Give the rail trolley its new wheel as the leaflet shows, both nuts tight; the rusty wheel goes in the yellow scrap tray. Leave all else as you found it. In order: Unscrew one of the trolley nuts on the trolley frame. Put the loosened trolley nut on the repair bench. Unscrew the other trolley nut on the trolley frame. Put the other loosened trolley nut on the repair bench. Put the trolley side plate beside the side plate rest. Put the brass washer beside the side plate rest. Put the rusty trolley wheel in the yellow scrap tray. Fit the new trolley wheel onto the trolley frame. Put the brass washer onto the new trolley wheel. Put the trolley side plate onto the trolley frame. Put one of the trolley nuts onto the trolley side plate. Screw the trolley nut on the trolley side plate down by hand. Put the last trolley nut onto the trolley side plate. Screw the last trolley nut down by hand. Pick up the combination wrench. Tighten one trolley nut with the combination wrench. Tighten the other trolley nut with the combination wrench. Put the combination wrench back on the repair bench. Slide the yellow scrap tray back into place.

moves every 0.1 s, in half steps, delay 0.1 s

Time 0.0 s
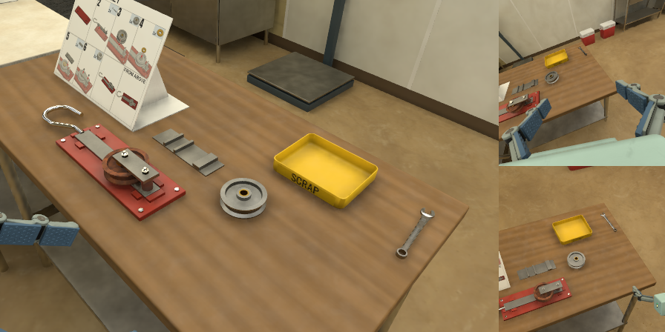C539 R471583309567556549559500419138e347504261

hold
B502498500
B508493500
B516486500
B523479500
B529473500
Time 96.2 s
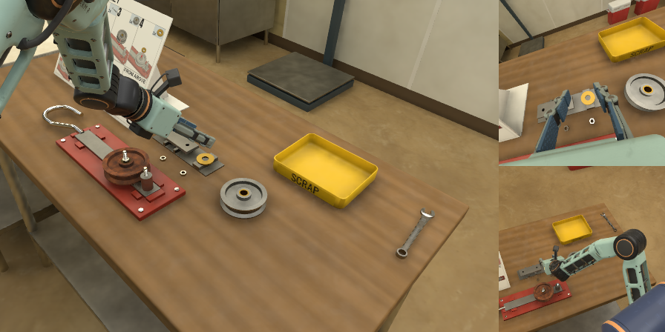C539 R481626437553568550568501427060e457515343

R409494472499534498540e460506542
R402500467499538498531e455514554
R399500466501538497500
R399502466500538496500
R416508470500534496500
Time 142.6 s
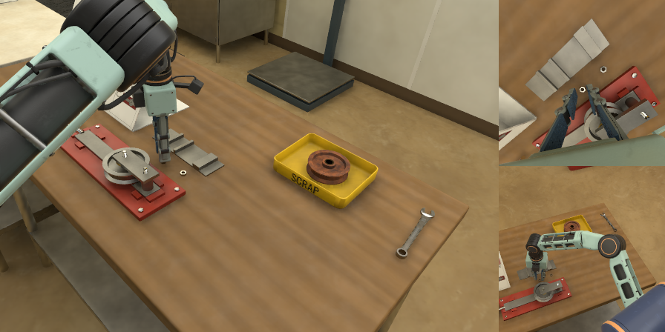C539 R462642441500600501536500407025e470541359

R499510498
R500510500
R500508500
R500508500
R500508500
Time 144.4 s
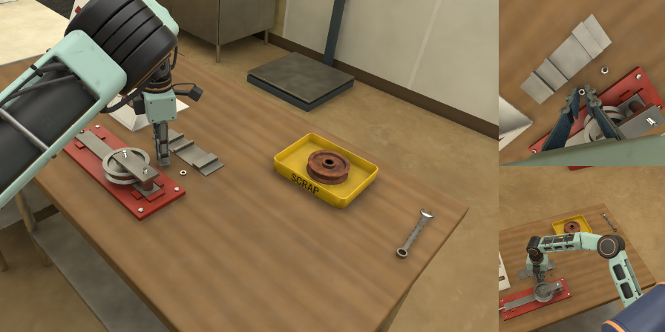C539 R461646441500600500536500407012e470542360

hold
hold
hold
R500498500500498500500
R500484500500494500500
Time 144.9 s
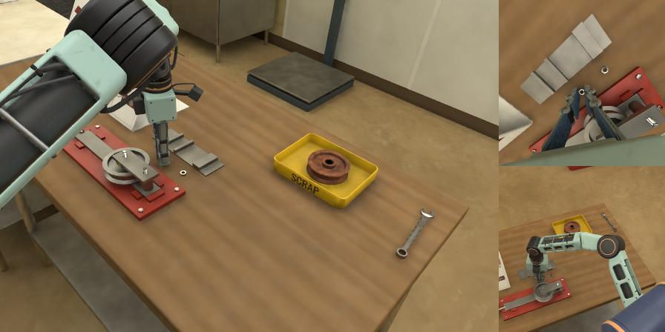C539 R461646441500600500536500407012e470542360

R500464500500488500500
R499442498500482500500
R497426495500480500500
R488422488500480500500
R476428479500480500500
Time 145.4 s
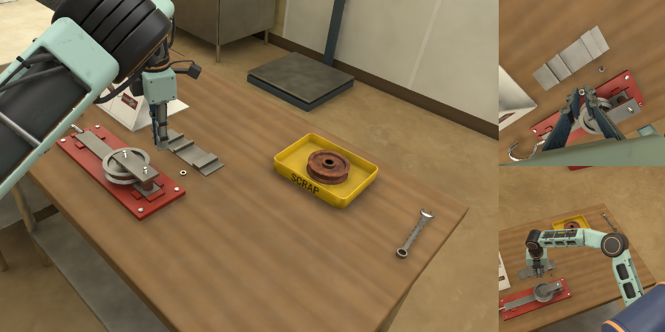C539 R460629439500600501551501414012e469535355

R467442466497480499500
R456450456497480499500
R449462451498482501500e494462462
R448470450498484501500
R462486462498488501500
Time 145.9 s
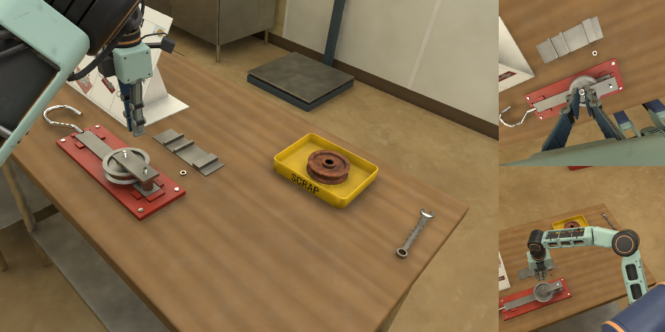C539 R448617428501600501565500424012e466523345

R476498479498492501500
R491506492
R497506499
hold
hold
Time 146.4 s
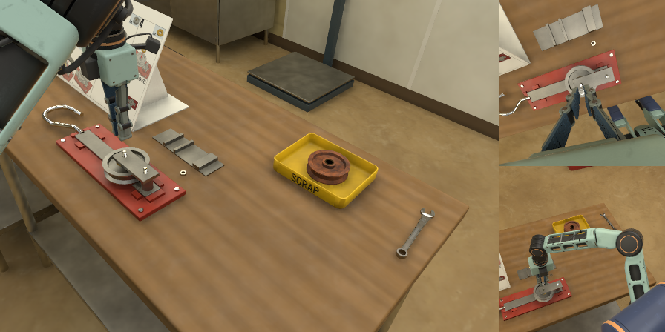C539 R445617425500600500568500426012e465522344

hold
R500502500
R500508500
R498512501
R498512501
R500510500
R501510502
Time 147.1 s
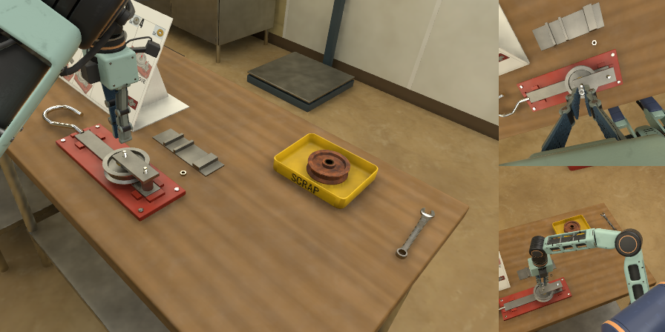C539 R444619425500600500568500426012e466523345

R501512502
R498512501
R498510501
R498510501
R499512503
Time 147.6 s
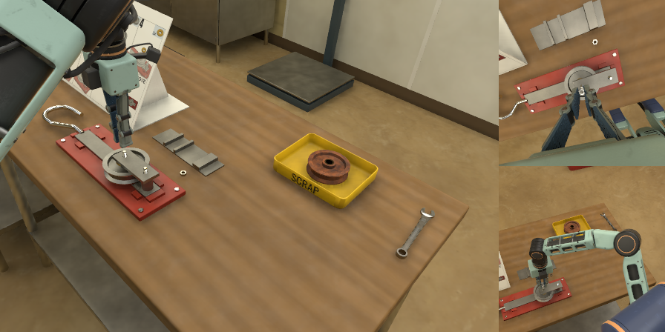C539 R444622426500600500568500426012e466523346

R501512502
R500510500
R500510500
R498512501
R498512501
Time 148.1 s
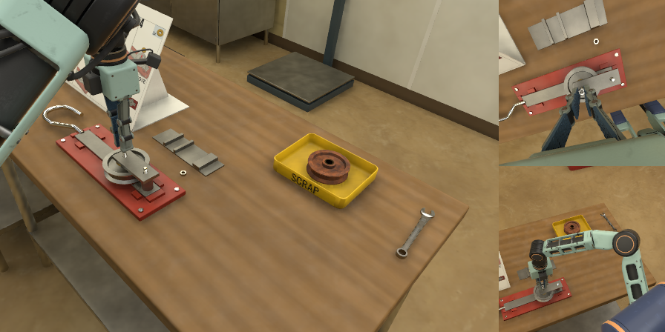C539 R444625426500600500568500426012e466525347

R500510500
R500510500
R500510500
R500500500
hold
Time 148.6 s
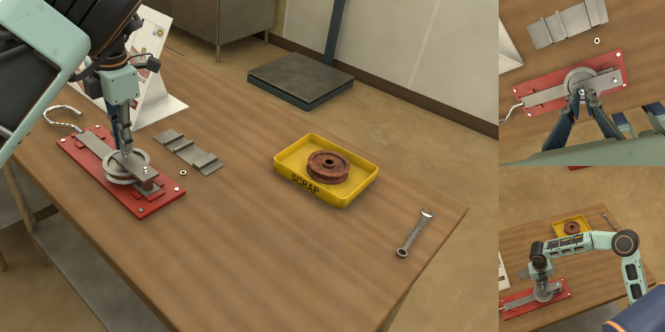C539 R444627426501600500568500426012e466525347

hold
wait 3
R503502501
R504504502
R502504503
R499504503
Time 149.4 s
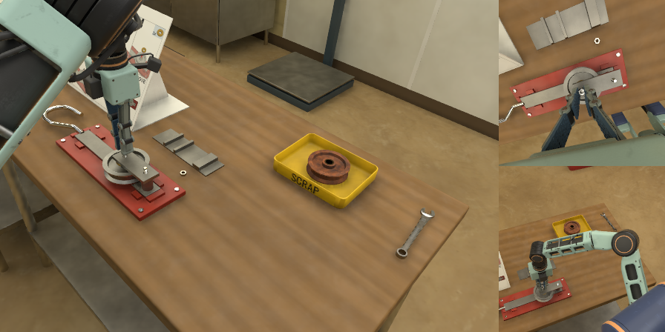C539 R444627426500600500568500426012e467526348

R497504502
hold
R497504499
R496504498
R498504497
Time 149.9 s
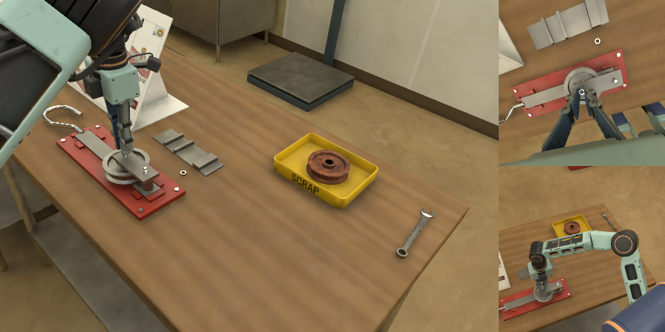C539 R444627426501600500568500426012e466525348

R500504496
hold
R502504496
R503504498
R504504500500500500500
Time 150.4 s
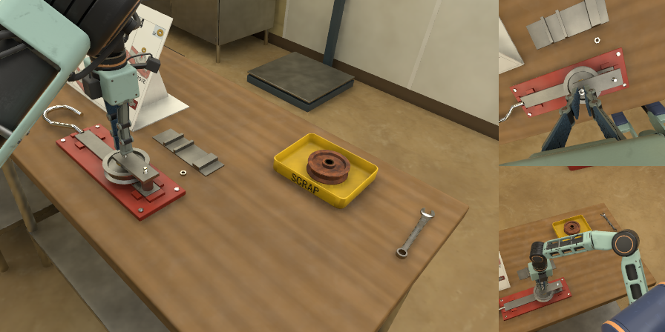C539 R444627426500600500568500426012e466525347

hold
R502500503
hold
R501500506
R500500504
R499500503
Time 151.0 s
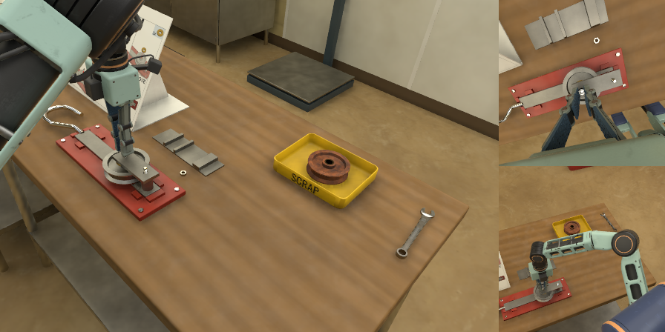C539 R444628426500600500568500426012e467526348

hold
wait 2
R499502503
R499504503
R499506503
R499506503
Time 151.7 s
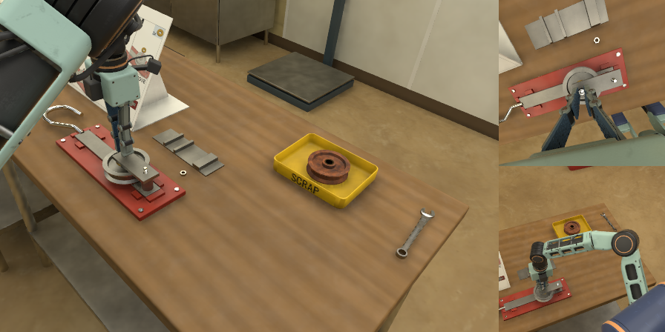C539 R444628426500600500568500426012e467526348

R499506503
hold
hold
hold
R500500504500516500500
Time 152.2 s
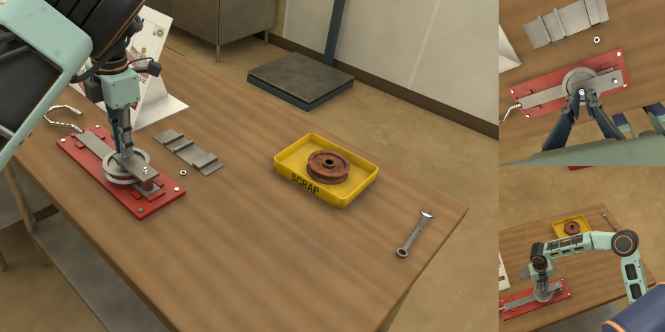C539 R444629425500600500568500426012e467526348

R500502504500536500500
R500502504502556499500
R500502504502574499500
R501502502501590502500
R501502502501604502500
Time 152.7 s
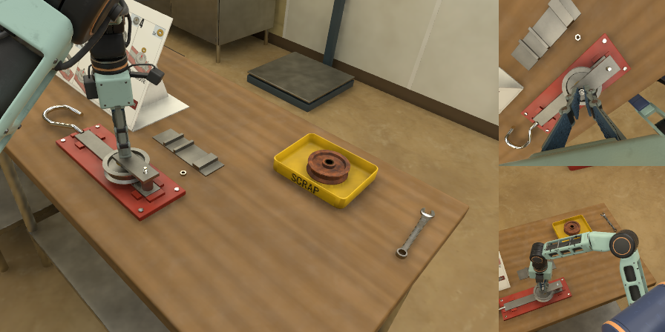C539 R444629425500600500516500401012e461522348

R501504502500610500500e468480505
R501504502499612498500
R501504502500612500500
R500504500500612500500
R500504500500610500500
